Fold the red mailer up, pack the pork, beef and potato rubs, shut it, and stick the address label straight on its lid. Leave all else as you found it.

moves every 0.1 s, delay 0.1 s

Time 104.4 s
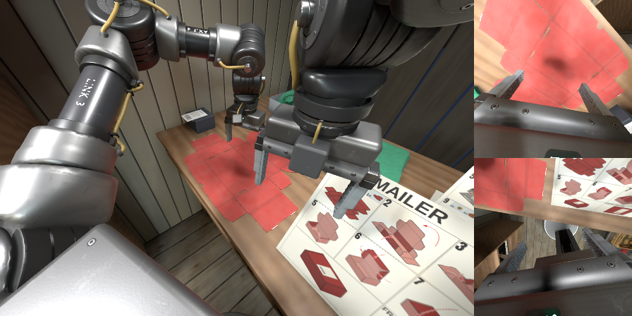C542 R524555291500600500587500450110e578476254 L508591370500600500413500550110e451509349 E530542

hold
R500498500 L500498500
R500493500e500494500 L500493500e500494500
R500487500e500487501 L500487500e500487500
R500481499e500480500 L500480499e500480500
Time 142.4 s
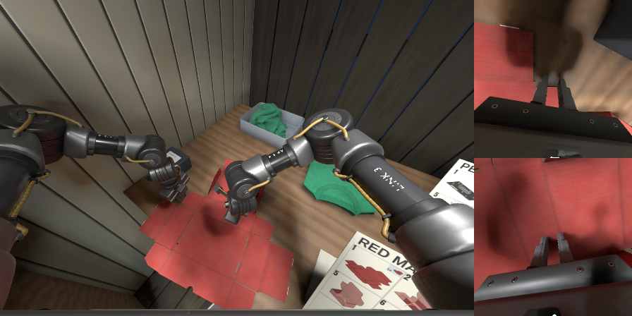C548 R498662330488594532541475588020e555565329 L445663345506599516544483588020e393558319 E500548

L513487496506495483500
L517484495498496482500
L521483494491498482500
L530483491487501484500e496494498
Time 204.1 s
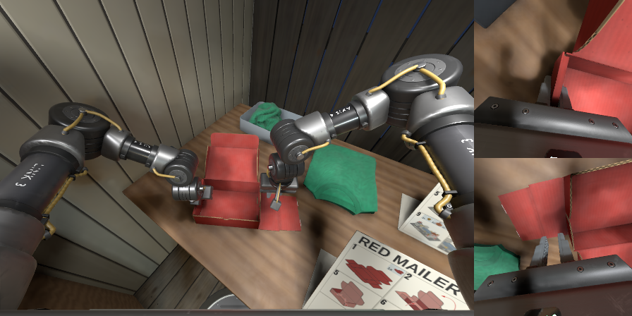C548 R536640333501599516400500505021e586539328 L466659346502590544600500495010e414561327 E500548

R547527499493496500500
R544531499493496500500e540520485
R541531500494496500500e532518486
R537533500494496500500e528525486 Le502512499
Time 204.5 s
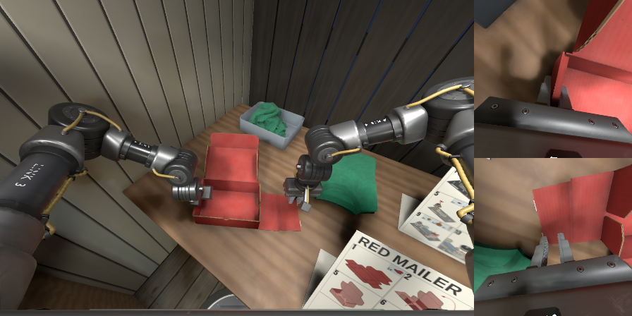C548 R557650332500600506400500500021e606546321 L465660346502590544600500495010e414561327 E500548

R531534499495497500500e524530486
R518526500e513525491
R503516501e502513498
R489507502
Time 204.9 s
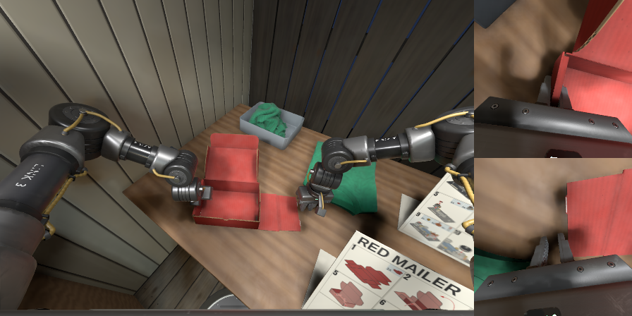C548 R569663331500600499400500496021e615557316 L465660346502590544600500495009e413561327 E500548

R483503502
R486502502
R491502501501500500500
R494500501508500501500
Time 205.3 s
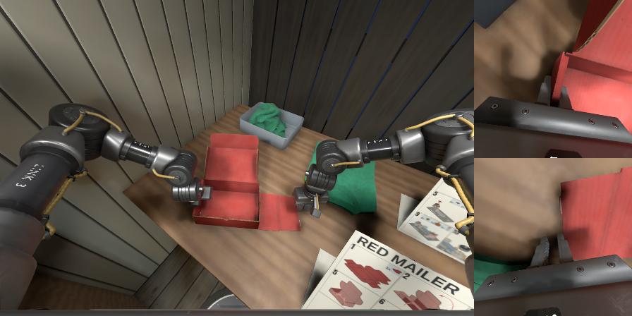C548 R567664332501600500400501497019e613558318 L465660346502590544600500495009e413561327 E500548

R493496502515500502500 L497511502
R492493502519500503500
R490489501519502505500
R488487500515505509500 L498511502
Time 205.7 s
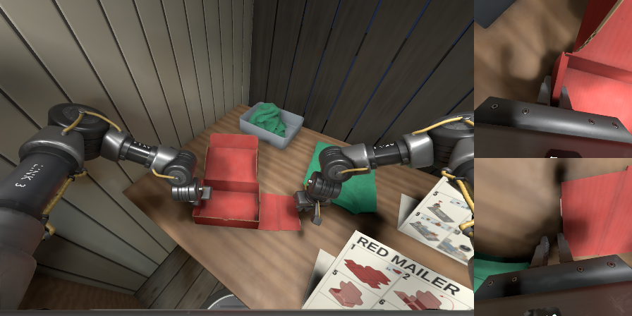C548 R566663332500598518400501497019e616559316 L465660346502590544600500494009e413561327 E500548

R485485500510506513500
R481483501503504517500
R476482501496501518500
R469484502490497515500
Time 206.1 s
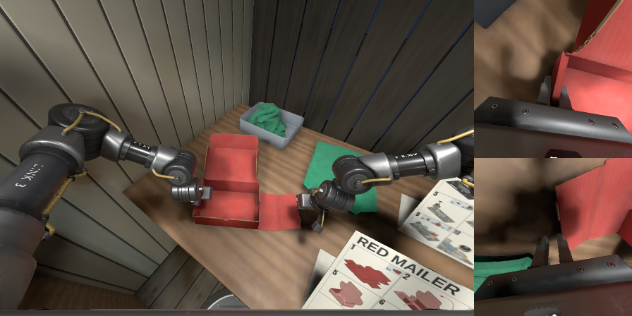C548 R563656332485593532402483505018e628559307 L465660346502590544600500494009e412561327 E500548

R464490502487494512500e492493507
R468497503488493510500e492497508
R477503505490494508500e492501507
R490512510491495502500
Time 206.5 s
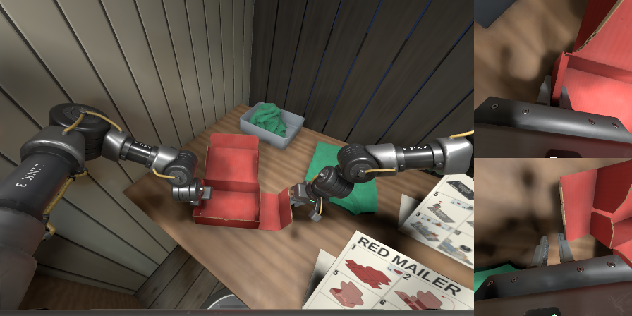C548 R552652332470594518405469502020e627557308 L466660346502590544600500495009e414561327 E500548

R496518515493496495500 L498511502
R498518516495496491500
R499515514497497490500
R501512511498497490500
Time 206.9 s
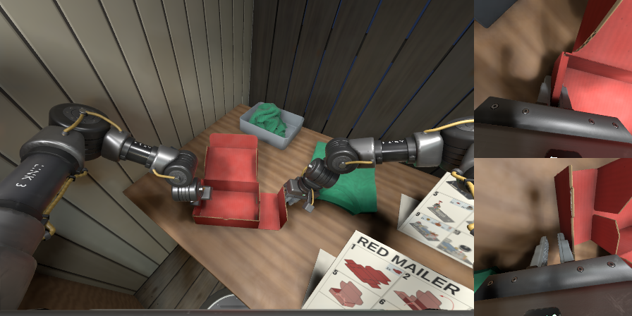C548 R550658336472596506404472499020e618559315 L465660346502590544600500495009e414561327 E500548

R501512509498497489500
R501513506497498486500
R498513504497499485500
R492508503498500488500
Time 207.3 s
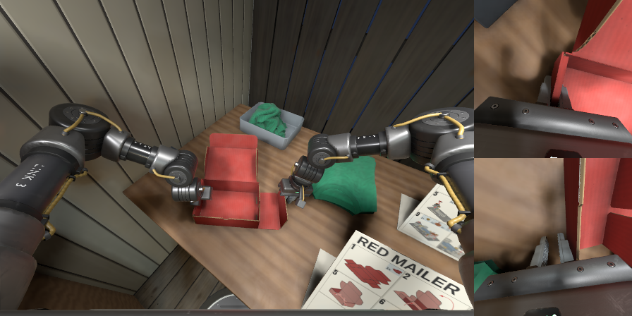C548 R550663339488599501401488496020e606559322 L465660346502590544600500495009e413561327 E500548

R487504503500500492500
R487503503
R491502502502499500500
R492500502508499501500 L499511502
